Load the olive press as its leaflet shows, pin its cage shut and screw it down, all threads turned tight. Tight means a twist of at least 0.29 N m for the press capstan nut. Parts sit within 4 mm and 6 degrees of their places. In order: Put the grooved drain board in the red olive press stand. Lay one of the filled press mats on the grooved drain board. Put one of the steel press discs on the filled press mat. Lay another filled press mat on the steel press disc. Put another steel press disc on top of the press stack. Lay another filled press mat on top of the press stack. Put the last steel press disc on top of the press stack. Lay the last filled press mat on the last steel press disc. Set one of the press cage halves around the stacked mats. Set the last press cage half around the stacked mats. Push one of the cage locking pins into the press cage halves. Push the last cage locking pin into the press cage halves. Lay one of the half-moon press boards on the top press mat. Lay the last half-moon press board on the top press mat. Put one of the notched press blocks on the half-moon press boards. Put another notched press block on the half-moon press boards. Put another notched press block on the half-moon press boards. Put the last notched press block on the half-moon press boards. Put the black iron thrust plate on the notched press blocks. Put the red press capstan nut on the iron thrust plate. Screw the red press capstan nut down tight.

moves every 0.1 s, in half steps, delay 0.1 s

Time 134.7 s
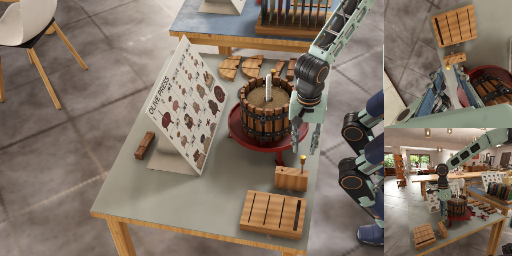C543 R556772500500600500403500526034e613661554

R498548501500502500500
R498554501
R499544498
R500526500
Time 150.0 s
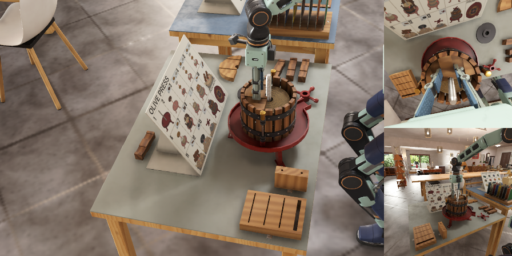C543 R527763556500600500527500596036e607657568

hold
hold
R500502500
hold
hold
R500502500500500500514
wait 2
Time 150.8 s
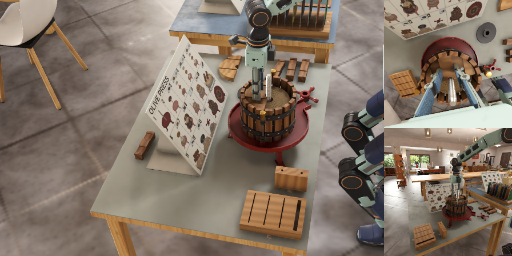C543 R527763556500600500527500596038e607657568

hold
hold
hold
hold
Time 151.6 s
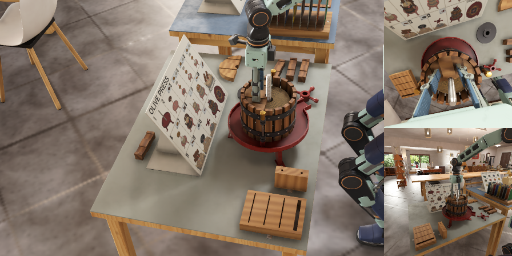C543 R527762556501600500527500596050e607657568

R487456519
R471468542500500500503
R454480574
R445492599
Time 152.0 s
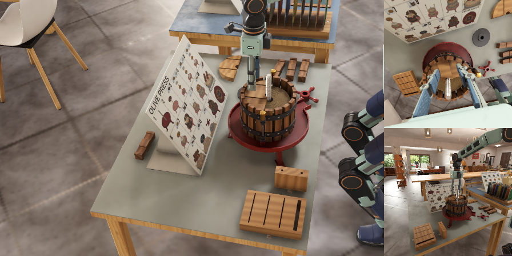C543 R522754565500600500527500596053e605657572

R444504615
R449514619
R455524621
R463532621
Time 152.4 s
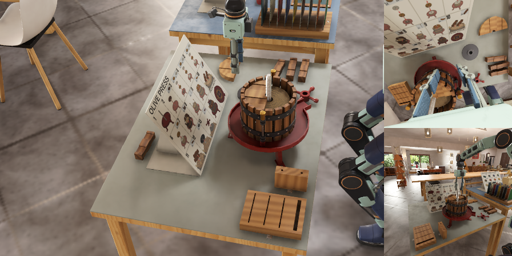C543 R510757590501600499527500596053e594663582

R471540620501502502500e459534543
R478548618
R482554617
R488560618
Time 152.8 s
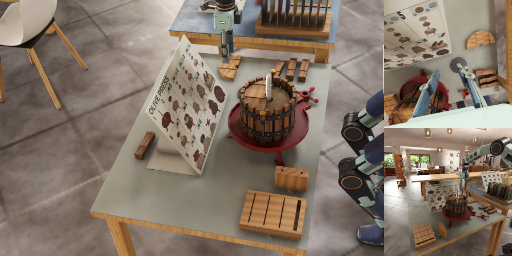C543 R505767616501600499528500596053e585671593

R494566614
R500570608
R506578606
R508582599
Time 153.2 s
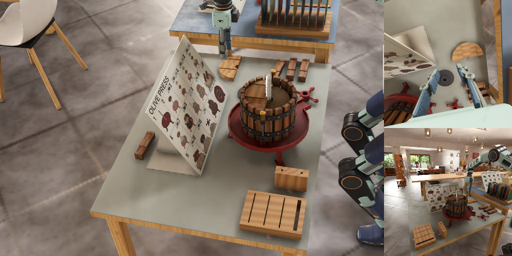C543 R504782640500600499528501596053e579680607

R512588591
R514584576
R512572552
R507550527
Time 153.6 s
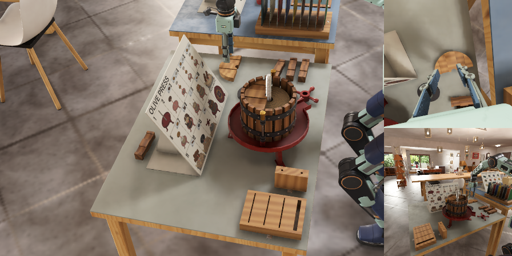C543 R507800657500600499528501596053e575691617

R501524509
hold
R500500500502500499500
hold
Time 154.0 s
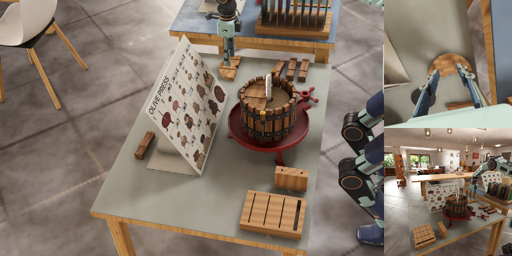C543 R507803658500600500528500596053e575693618

hold
hold
R500516500
R500534500
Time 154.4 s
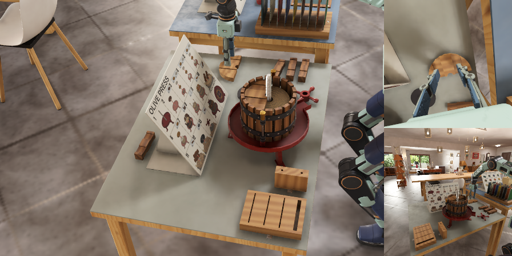C543 R507804658500600500528500596053e574694618

R500540500
R500532500498500501500
R500518500
hold
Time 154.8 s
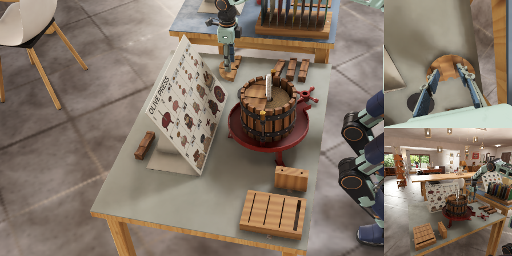C543 R507811658500600499528501596053e573697619

R498504501500500500497
R498504501500500500490
R500504500500500500490
R500504500500500500460
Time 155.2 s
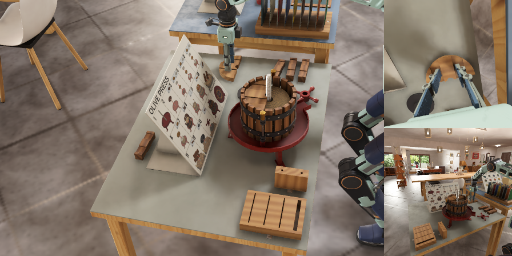C543 R507811658500600499528501596042e573698619

R500504500500500500490
R500504500500500500463
hold
hold
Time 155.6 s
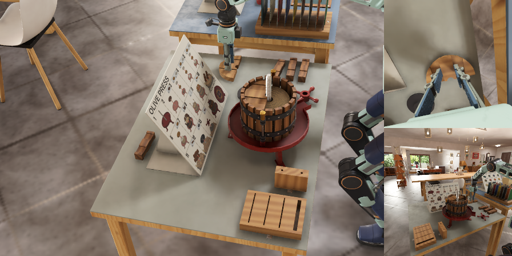C543 R507811658500600499528501596036e573698619

hold
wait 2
R502482499e502488489
R505458494500494500500
R520432476501478502500
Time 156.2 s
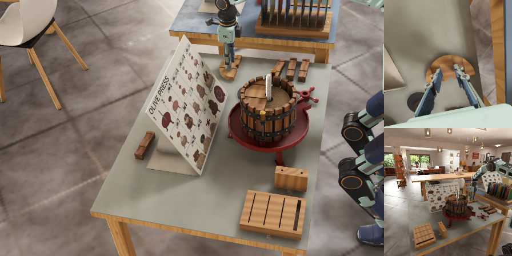C543 R508807657500600499526501596036e574694618

R539420458500460500500
R549410441499444498500
R554408433500436497500
R555406428500432497500
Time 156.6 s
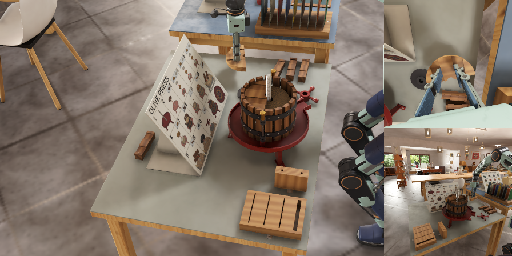C543 R517789646499600500489500599036e585673611

R551406423500432497500
R547408424500432497500
R545410425498432497500
R541414423498432497500
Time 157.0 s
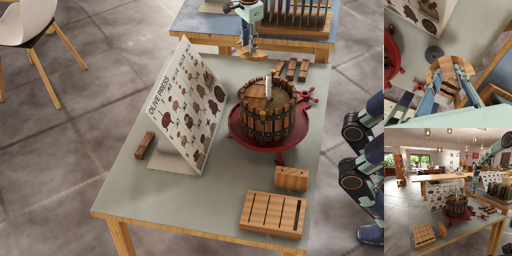C543 R528769630499600500441499581036e601655605

R540416421499430498500
R537418420500430497500
R536420422500432497500
R532424419499432498500
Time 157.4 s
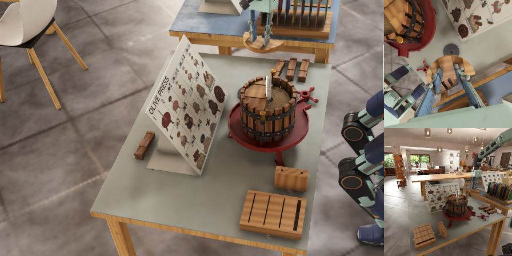C543 R536751613500600500409500541036e616645601

R530424418499432498500
R528428417499432498500
R525432417500432500500
R522438416500432500500
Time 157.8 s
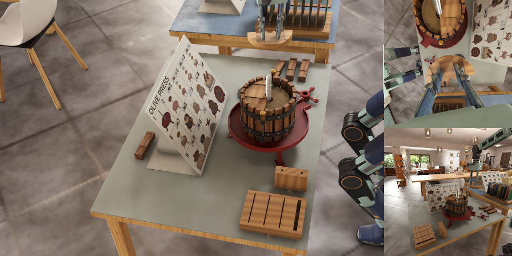C543 R543735595500600500400499490036e628640598

R519444416499432498500
R515452414499432498500
R514460415500434500500
R513470413500434500500
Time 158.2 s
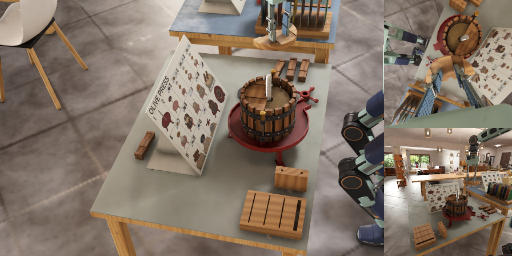C543 R547725576500600500418500443036e632639596

R511482414500434500500
R507504422499440498500
R502524430500448500500
R499550440498456501500
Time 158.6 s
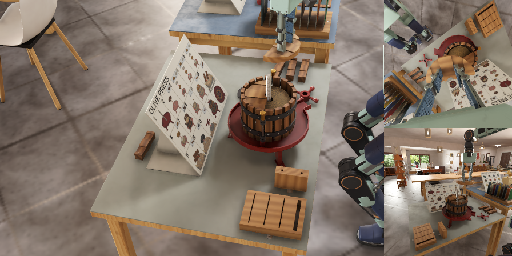C543 R548725559500600500452500413036e629640593

R499572447498462501500e475510481
R499592464500472500500e469514480
R498602477500482500500e467516484
R498584490498492501500
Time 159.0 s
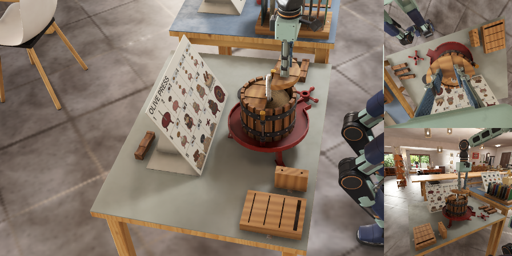C543 R548744551500600500472501404036e622643589

R499554496
R502526499
R500508500500500500500
hold
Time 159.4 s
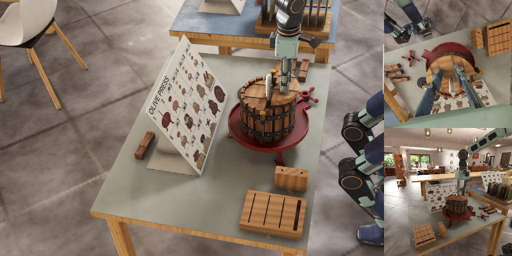C543 R548752550500600500473500404036e619645588

hold
hold
R492504503
R482508505
R479512508
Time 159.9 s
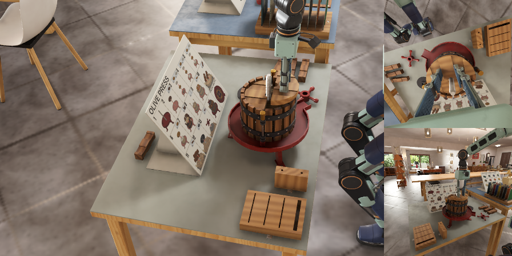C543 R547752550500600500473500404036e617646588

R480514507
R488516504
R496518501
R501518502
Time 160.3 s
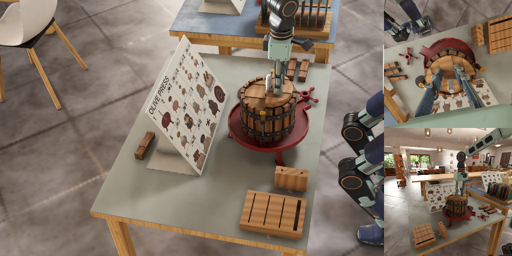C543 R543756551500600500473500404036e614647588

R501520502
R500522500
R500524500
R500520500
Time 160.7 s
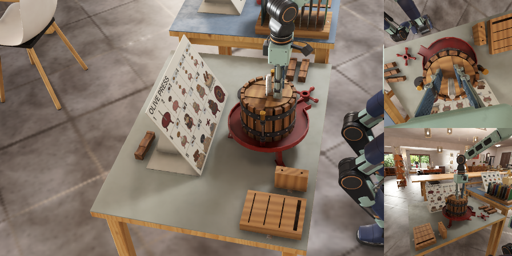C543 R544760552500600500473500404036e612648587

R500514500
R502506499
hold
hold
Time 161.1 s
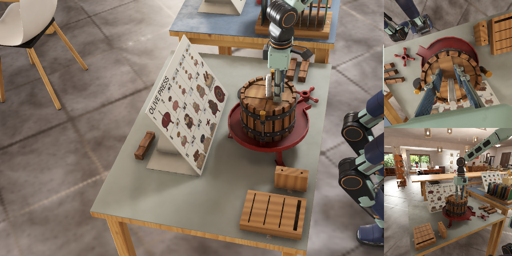C543 R544763552500600500473500404036e611649587

hold
hold
R500500500500498500514
hold
hold
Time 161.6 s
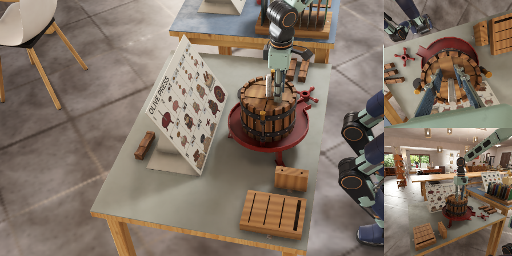C543 R544763552500600500474500403043e611649587

hold
hold
hold
R500476500
R503452500500502500500
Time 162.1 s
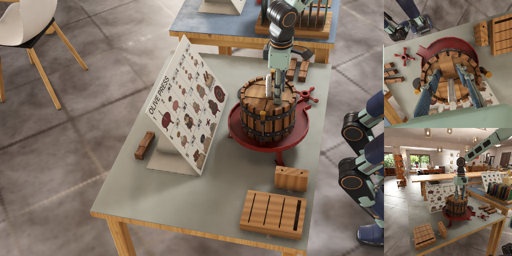C543 R544762552500600500474500403050e612648587

R516442509500508500500
R532450522500514500500
R554468543500526500500
R575490565499538498483
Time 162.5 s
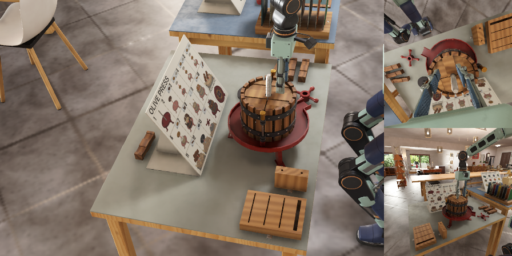C543 R548751555499600499466499406050e623643591

R580514583499550498500
R574532592500556497500
R563546597500558497500
R552554603500560497500
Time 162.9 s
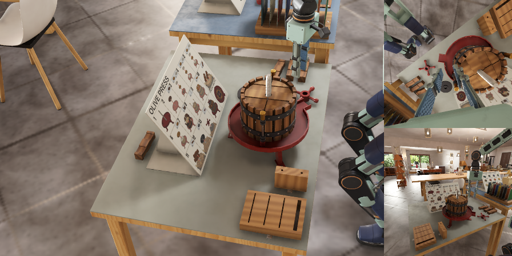C543 R565755573500600499433499425033e637638596

R536558607502560499500
R522564609502562499500
R507568607502560499500
R495568608502558499500
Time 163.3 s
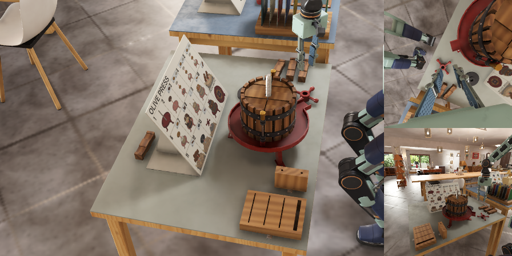C543 R572769596500600499407500463033e634639599

R481568606502558499500
R469568602502556499500e412532525
R456568601503552500500
R447566598503548500500
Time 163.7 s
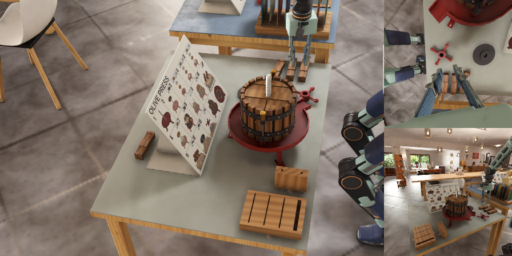C543 R567784619501600498400501506033e616646606

R441564590503544500500
R437560578501540502500
R450546554501528502500
R465534534502516503500
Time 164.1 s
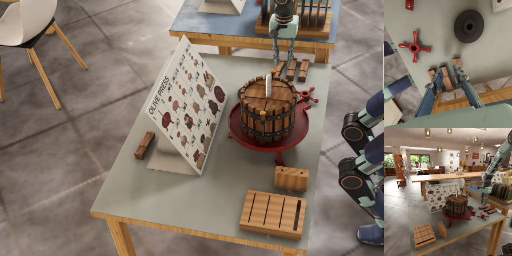C543 R555797637501600498407502537033e599658614

R482518513502506503500
hold
hold
hold
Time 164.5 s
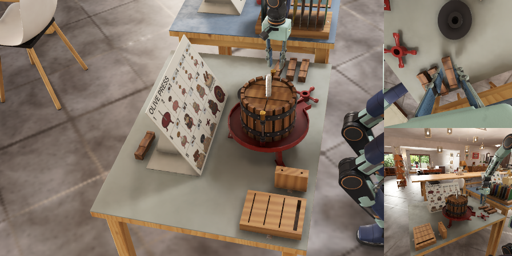C543 R552801640500600499409501541033e597660615

hold
R500522500
R500546500
R498552501502500499500
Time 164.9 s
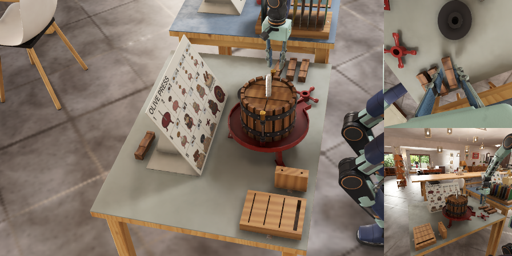C543 R552804640500600499409501541033e595663616

R498542501
R499524498
R500508500
R500500500
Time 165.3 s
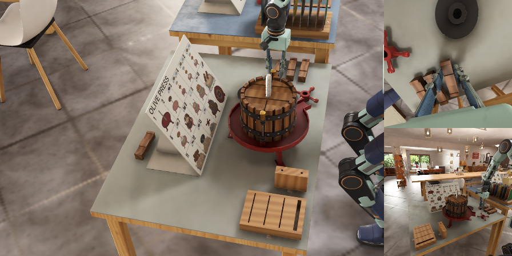C543 R551811640501600500409501541033e591666617

R500500500500500500467
hold
hold
hold
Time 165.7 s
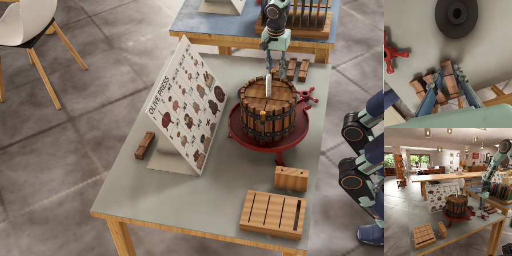C543 R551811640501600500409501541028e591666617

hold
hold
R499476498
R495450493500496500500e524470478
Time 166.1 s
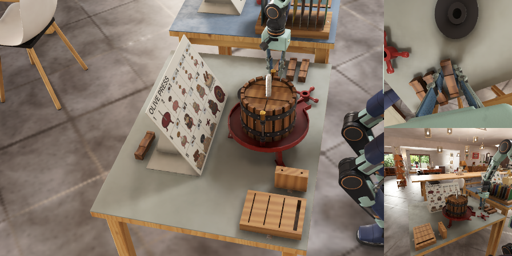C543 R551810640501600500409501541027e592665617

R486426476500486500500e532460465
R474412455499478498500
R466402441499470496500
R465396432499464496500
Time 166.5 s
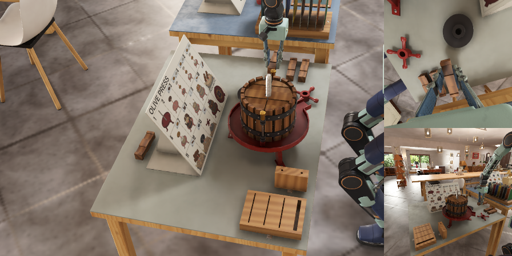C543 R546791631501600500404501526027e600656609

R466396426498462497500
R468398422498462497500
R470398419499458496500
R472402417500456497500
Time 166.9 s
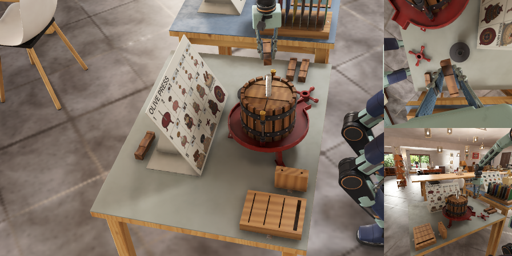C543 R539769615504600500400504497027e609649602

R475406415500456497500
R479408410499456496500
R481410403499454496500
R485414401499450496500
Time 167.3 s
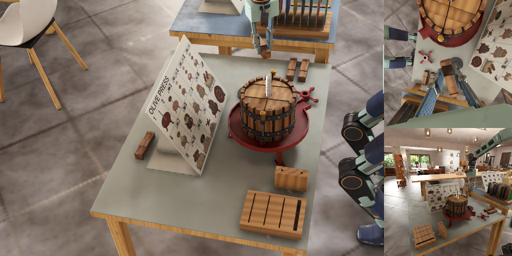C543 R535748595505600502407506464027e613647597

R488420396502448496500e502500467
R493430393502446496500e496504463
R499440384502444496500
R504454383502444496500
